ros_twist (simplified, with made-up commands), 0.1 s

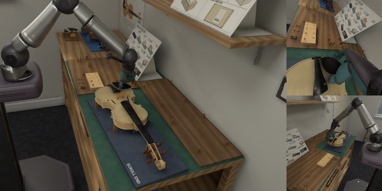R 553 -80 117, -20 2 -98, 54 84 -9, 65, tips 15 7 124, 24 86 125, 6 88 125, -10 40 66, -21 39 60. Base. Camera 150 -1195 775, 37 77 -52, 92 -39 8

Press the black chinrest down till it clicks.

twist: {linear: {x: 0.016, y: -0.009, z: 0.023}, angular: {x: -0.04, y: -0.18, z: 0.00}}
gripper: {position: 0.064}
thumb: {thumb_x: 0.000, thumb_y: 0.000, thumb_z: 0.000}
index: {index_x: 0.000, index_y: 0.000, index_z: 0.000}
middle: {middle_x: 0.000, middle_y: 0.000, middle_z: 0.000}
ring: {ring_x: 0.000, ring_y: 0.000, ring_z: 0.000}
little: {little_x: 0.000, little_y: 0.000, little_z: 0.000}
cmd_vel: {linear: {x: 0.000, y: 0.000}, angular: {z: 0.00}}
